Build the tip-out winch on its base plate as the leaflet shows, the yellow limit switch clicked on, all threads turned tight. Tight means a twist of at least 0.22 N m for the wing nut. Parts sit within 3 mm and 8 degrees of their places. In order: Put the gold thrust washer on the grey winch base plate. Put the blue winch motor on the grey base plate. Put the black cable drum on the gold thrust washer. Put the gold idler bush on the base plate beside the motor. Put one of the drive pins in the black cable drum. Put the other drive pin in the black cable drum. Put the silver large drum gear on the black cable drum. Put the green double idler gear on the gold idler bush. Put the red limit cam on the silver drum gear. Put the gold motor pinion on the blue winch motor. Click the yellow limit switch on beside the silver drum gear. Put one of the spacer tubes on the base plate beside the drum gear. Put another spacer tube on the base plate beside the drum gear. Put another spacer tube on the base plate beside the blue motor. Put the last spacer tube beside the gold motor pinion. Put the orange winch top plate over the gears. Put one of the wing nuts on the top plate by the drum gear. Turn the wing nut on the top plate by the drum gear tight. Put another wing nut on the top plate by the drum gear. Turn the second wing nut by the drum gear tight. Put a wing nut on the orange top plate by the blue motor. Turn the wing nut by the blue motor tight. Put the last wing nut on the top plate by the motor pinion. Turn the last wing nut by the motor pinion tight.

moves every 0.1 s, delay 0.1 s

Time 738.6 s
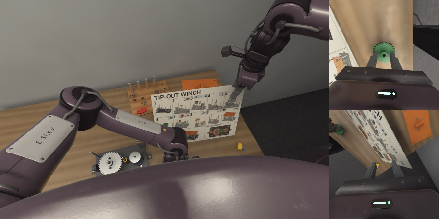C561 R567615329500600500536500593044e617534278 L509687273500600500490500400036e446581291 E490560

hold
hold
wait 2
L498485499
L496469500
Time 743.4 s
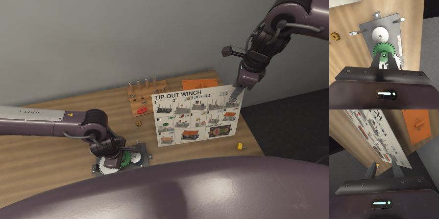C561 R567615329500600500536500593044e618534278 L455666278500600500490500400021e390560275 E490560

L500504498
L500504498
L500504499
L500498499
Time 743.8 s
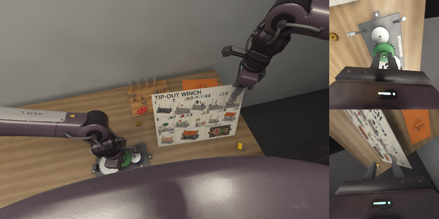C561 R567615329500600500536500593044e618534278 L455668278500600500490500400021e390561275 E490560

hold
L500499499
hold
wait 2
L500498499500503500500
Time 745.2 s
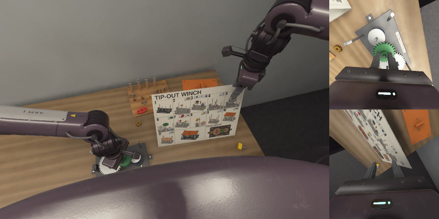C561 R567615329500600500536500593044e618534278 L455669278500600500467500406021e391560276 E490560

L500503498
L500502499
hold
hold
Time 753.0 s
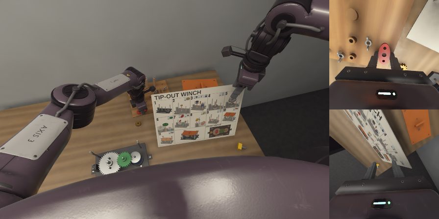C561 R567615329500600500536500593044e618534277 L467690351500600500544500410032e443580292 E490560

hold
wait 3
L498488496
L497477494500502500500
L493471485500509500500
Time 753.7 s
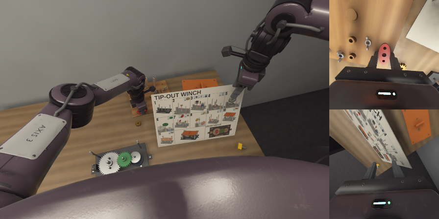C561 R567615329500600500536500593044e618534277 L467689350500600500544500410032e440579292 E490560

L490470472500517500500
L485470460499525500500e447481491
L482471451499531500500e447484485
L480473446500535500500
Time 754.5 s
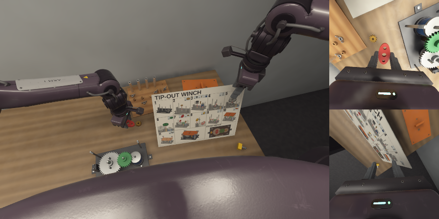C561 R567615329500600500536500593044e618534277 L455666320500600501474501404032e398560282 E490560

L478485439499540500500e469482470
L478488441499538500500e472483469
L480492446500535500500
L483498454500530500500
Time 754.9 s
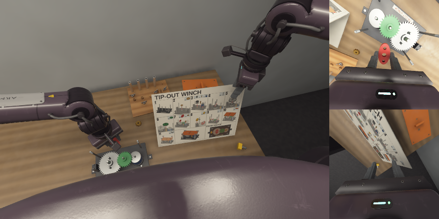C561 R567615329500600500536500593044e618534278 L444658291501600501419501441032e384552268 E490560

L487503463500524501500e484510471
L492509477500515501500
L495514489499508500500
L498511496
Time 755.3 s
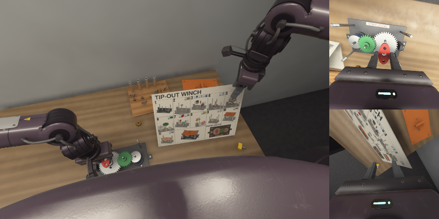C561 R567615330500600500536500593044e618534278 L439659275500600501403500474032e376554256 E490560

L500506498e500507498
L500503499e499507497
Le499506497
hold
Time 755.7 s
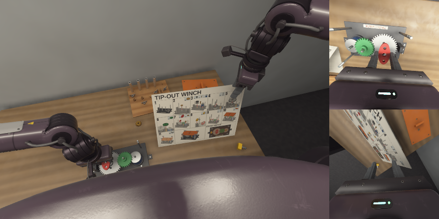C561 R567615329500600500536500593044e618534278 L438663274500600500403500477032e376557255 E490560

hold
hold
hold
hold
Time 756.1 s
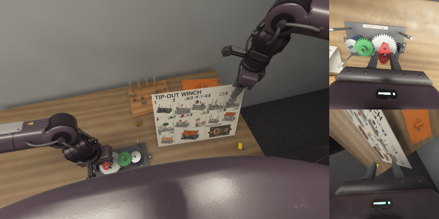C561 R567615329500600500536500593044e618534278 L438663274500600500403500477032e376558254 E490560

L500500499
L501500500
hold
hold
hold
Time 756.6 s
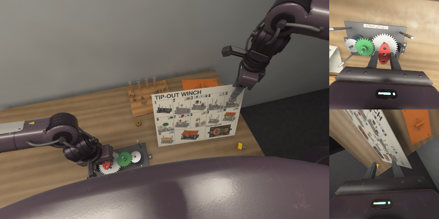C561 R567615329500600500536500593044e618534278 L439663275500600500403500477032e376558255 E490560

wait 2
L500500499
L501501499
L501501499501500501500
L501501499
L500502499500500500500
L500503499
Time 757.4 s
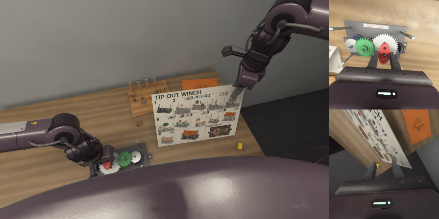C561 R567615329500600500536500593044e618534278 L439663275500600501403500477032e376558256 E490560

L499504499
L499505499
L500505499
L500505499
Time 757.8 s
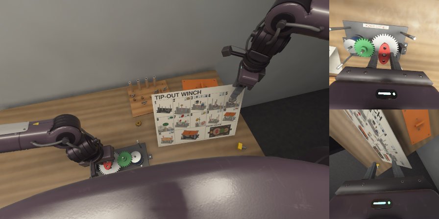C561 R567615329500600500536500593044e618534278 L439665275500600500403500476032e377559256 E490560

L500505499
L500504499
L499504499
L499505499
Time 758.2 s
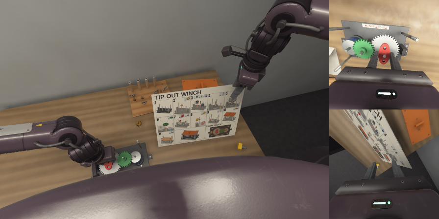C561 R567615329500600500536500593044e618534278 L439668275500600500403500476032e377560257 E490560

L500505499
L500504499
L500503499
hold
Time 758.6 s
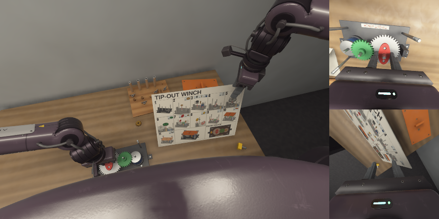C561 R567615329500600500536500593044e618534278 L439670275500600500403500476032e377562257 E490560

hold
L500500499500500500510
L500500499500500500508
hold
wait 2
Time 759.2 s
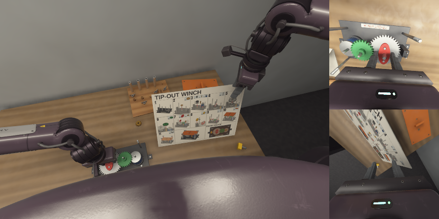C561 R567615329500600500536500593044e618534278 L439670275500600500403500476042e378562257 E490560

hold
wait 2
L499487499
L499476501
L500476515500502500500
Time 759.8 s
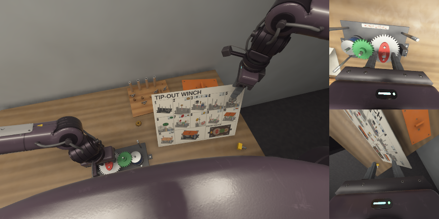C561 R567615329500600500536500593044e618534278 L439667275500600500403500476040e377561256 E490560

L501484531500504500504
L504494549500507500500e515492529
L509502561500509500507
L517509563500509500500
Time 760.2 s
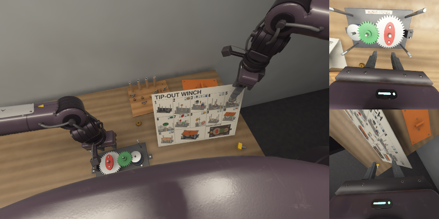C561 R567615330500600500536500593044e618534278 L440662292500600500401500484046e380557263 E490560

L524513560500509500500
L530516555500509500500
L534518550501509500500
L534520541501508500500
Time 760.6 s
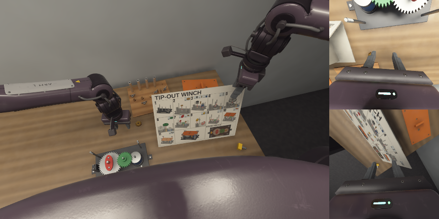C561 R567615329500600500536500593044e618534277 L450667315500600499400500496047e396560280 E490560

L530521532501506500500
L519520519501503500500e533512514
L508516507501502500500
L501510501
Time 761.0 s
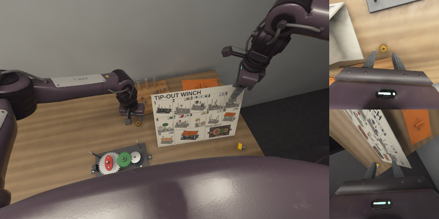C561 R567615329500600500536500593044e618534277 L463677330500600500400500506047e414566290 E490560

L499505499
L498502499
L499501498
hold
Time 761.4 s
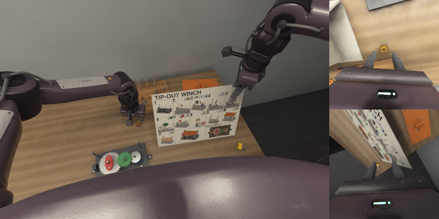C561 R567615329500600500536500593044e618534277 L463679330500600500400500507047e416568291 E490560

hold
hold
hold
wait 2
L498499499
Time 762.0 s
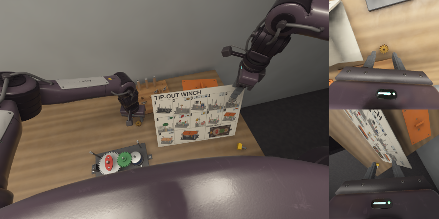C561 R567615329500600500536500593044e618534277 L463680330500600500400500507047e416568290 E490560

hold
hold
hold
L499508499
L499517499500500499500
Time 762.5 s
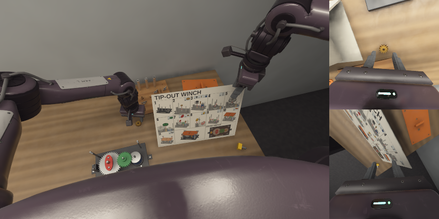C561 R567615329500600500536500593044e618534277 L463680330500600500400500507047e416568290 E490560

L500523499
L500523500
L500519499
L499512499
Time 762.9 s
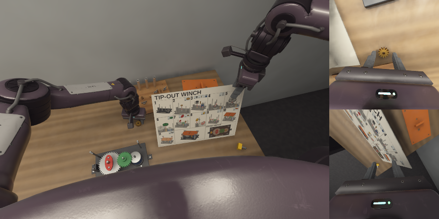C561 R567615329500600500536500593044e618534277 L463689331500600500400500507047e419574290 E490560

L499505499
hold
hold
L499499499501500500460
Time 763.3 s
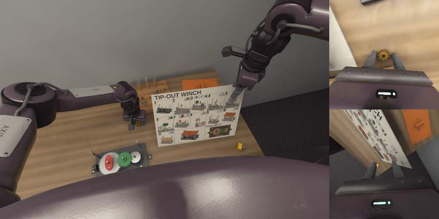C561 R567615329500600500536500593044e618534277 L463692331500600500400501507047e421576290 E490560

L499500499501500500460
L499500498500500500460
L499499498
hold
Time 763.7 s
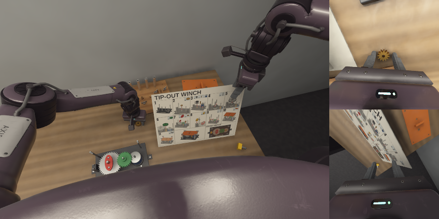C561 R567615329500600500536500593044e618534277 L463693331500600500400500507047e421576290 E490560

L499499499500500500465
hold
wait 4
L496487495500502500500
L491473490500505500500
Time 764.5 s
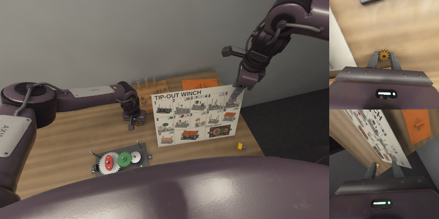C561 R567615329500600500536500593044e618534277 L463692331500600500400500507033e421576290 E490560

L482463479500511500500
L474459467500517500500
L473458457500522500500
L478460450499526500500e463465480
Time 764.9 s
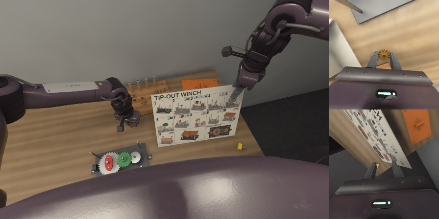C561 R567615329500600500536500593044e618534277 L456678322500600501403500523033e406565286 E490560

L490464446499530500500e473470482
L504468444499532500500e484475488
L519476445500532501500
L530486450500530501500
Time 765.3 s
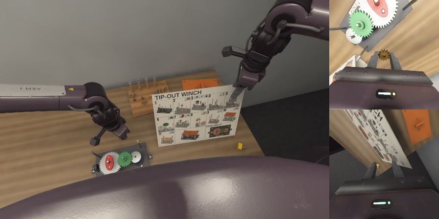C561 R568615329500600500536500593044e619535278 L451663303501600501418500557033e393551279 E490560

L533500460499525500500
L529512471499518500500
L518518484500509500500
L506518493500503500500
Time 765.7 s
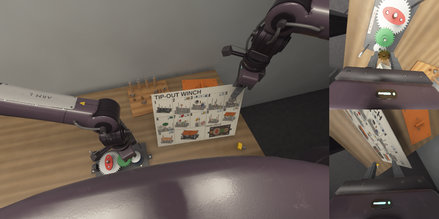C561 R567615329500600500536500593044e618534278 L464661283500600500450500586033e401552285 E490560

L500512497500501499500
L499505498
L499502499
hold
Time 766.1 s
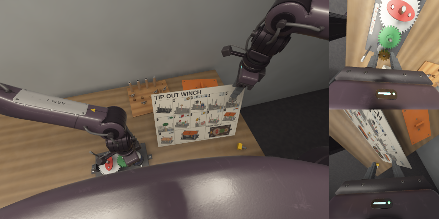C561 R567615329500600500536500593044e618534278 L466666281500600500453500588033e403556286 E490560

hold
hold
hold
hold
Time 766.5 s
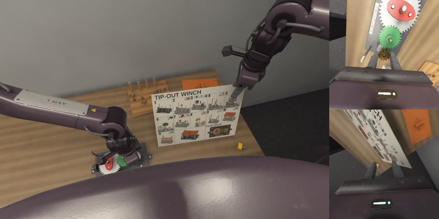C561 R567615329500600500536500593044e618534278 L466667281500600500453500588033e403557286 E490560

hold
hold
hold
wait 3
L500501500
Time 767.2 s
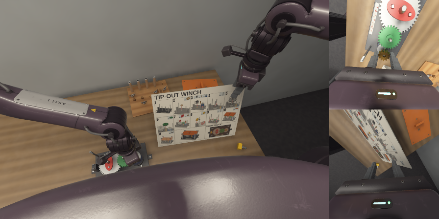C561 R567615329500600500536500593044e618534278 L466667281500600500452500588033e403557286 E490560

L500501500500501501500
L500501499
L500502499500500500500
L499504498
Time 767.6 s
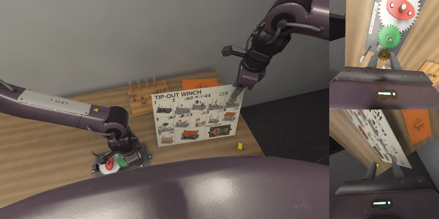C561 R567615329500600500536500593044e618534278 L466667281500600500453500588033e405557287 E490560

L499504498
L499504499
L499505499
L499505499
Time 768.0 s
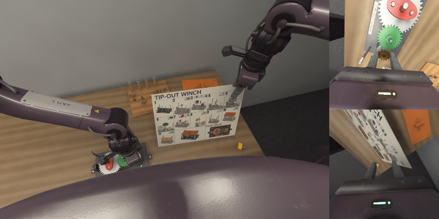C561 R567615329500600500536500593044e618534278 L466669281500600500453500588033e405558287 E490560

L500504499
L500504499
L499505499
L499505499
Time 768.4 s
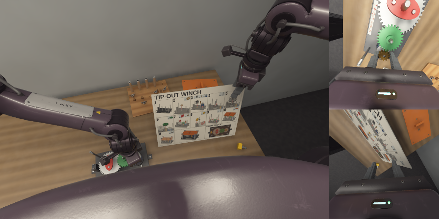C561 R567615329500600500536500593044e618534278 L466672281500600500453500588033e405560287 E490560

L499504499
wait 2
L499499499500500500510
L499499499500500500508
hold
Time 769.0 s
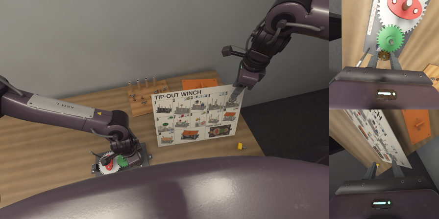C561 R567615329500600500536500593044e618534278 L466673281500600500453500588033e405561287 E490560

hold
hold
hold
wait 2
R507507491 L500488499
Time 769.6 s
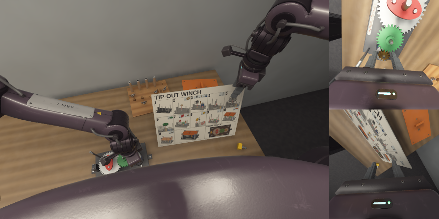C561 R567615329500600500536500593044e618534278 L466673281500600500453500588041e405561287 E490560

R515517482 L498474498
R525528472 L491463497
R531536465 L481458495e476468486
R531542464 L463465492e462469470
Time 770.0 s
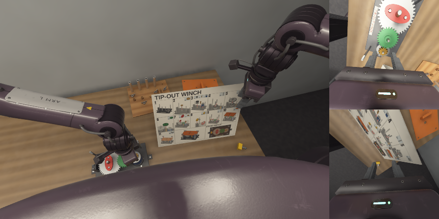C561 R576625320500600500536500593044e623542269 L464661281500600500453500588041e402555285 E490560

R529545465 L448476490e451476453
R527548467e507520462 L440488489e450485440
R526549470500501499500e505502470 L438496489
R527555472e503493481 L439503490
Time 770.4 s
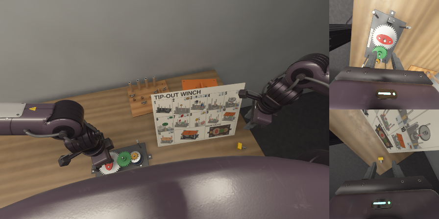C561 R588645307499600500536500593044e628556251 L441652278500600500453500588041e382544266 E490560

R524556476e501493493 L443507490500500500500e472515424
R517551484e499495509 L444510489e481525421
R510546490e498498521 L442513488e491523427
R504535494e497501522 L441516489
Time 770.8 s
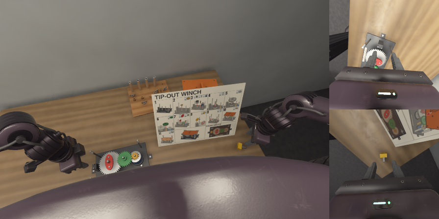C560 R597668299500600500537500593044e629553248 L416655274501600500453500588041e369550232 E490560

R500523498 L442518489
R499512500 L449518491
R500506499 L459518492
R500502499 L474516494
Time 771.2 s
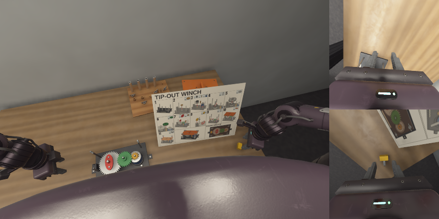C561 R598678298500600500537500593044e629554256 L393663270501600500453500588041e369554212 E490560

L485513497
L494507499
hold
hold
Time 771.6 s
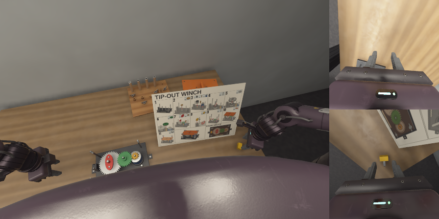C561 R598678298500600500537500593044e628554256 L387668269501600500453500588041e369554212 E490560

hold
hold
L501500499
R499500499 L502500499
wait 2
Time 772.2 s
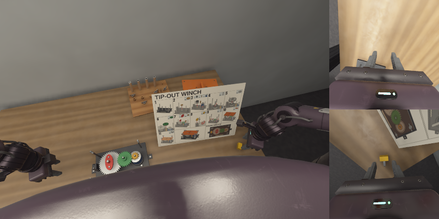C561 R598678298500600500537500593044e628554256 L387668269500600500453500588041e369554212 E490560

hold
R501508498
R501517498
R501523498
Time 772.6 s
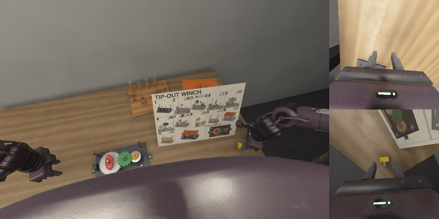C560 R598680298500600500537500593044e628554258 L387668269500600500453500588041e369554212 E490560

R501524499
R501520499e495510511
R500513499e497508507
R500506498
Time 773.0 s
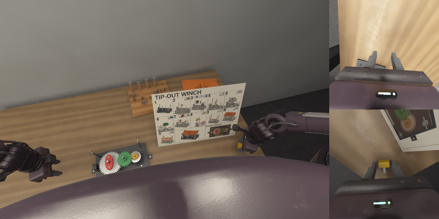C561 R598691297500600499537500593044e626558264 L387668269500600500453500588041e369554211 E490560

R500501500501500501500
hold
R500499499500500500460
R499499500500500500460
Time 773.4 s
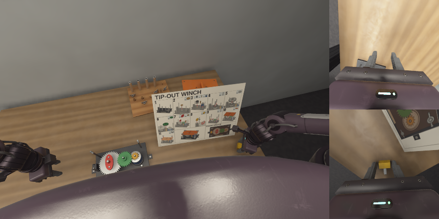C561 R598692297500600500537500593044e626559265 L387668269500600500453500588041e369554212 E490560

R500499500500500500460
hold
hold
R500500499500500500467
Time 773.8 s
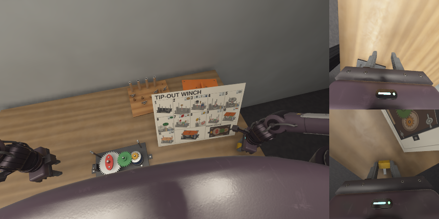C561 R598692297500600500537500593032e626559265 L387668269500600500453500588041e369554212 E490560

hold
hold
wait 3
R497488499
R492475498
